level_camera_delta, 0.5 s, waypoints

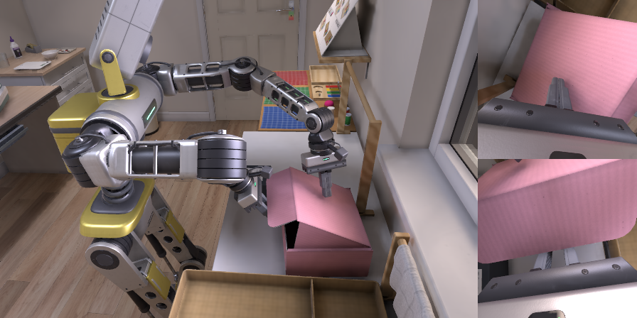R 50 674 740, 57 82 -2, -4 0 -100, 21. L 210 631 766, 11 96 -27, -98 7 -18, 0. Base. Camera 810, -3 55 83, 100 6 0

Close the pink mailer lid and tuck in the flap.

R503491500500500500500 L499501500500500500505 B500500500
